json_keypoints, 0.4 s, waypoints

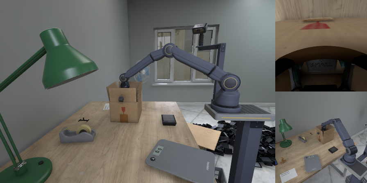R 644 -107 913, 0 0 -100, 100 -4 0, 75. Camera 475 722 1261, 11 -96 -24, -99 -10 -3
{"arm": {"points": [644.1, -106.9, 1032.8, 596.7, -105.3, 912.8, 691.5, -109.0, 912.8]}}

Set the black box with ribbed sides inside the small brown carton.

{"arm": {"points": [643.6, -107.1, 1016.6, 589.9, -105.3, 896.6, 697.7, -109.5, 896.7]}}
